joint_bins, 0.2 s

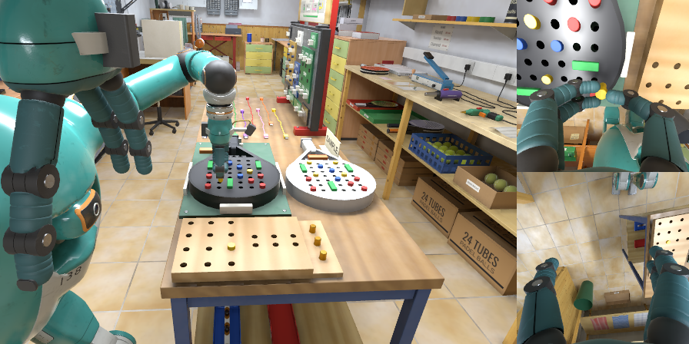R joints 21 139 41 98 -37 105 133, 353 -262 309, 0 0 -100, 0 100 0, 126, tips 0 -75 146, 12 74 147, -12 74 147. L joints 113 89 -66 132 -70 92 -13, 377 232 84, 0 0 -100, 13 -99 0, 6, tips 0 12 129, 12 -11 131, -12 -10 131. Torso joints 384. Base. Camera 485 -477 445, -2 90 -44, 100 4 4

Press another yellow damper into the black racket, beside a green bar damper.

128 128 128 128 128 128 128 255 128 128 128 128 128 128 128 128 128 117 150 130 116 125 129 93 0 128 128 128 128 128 128 128 128 128 128 128 128 128
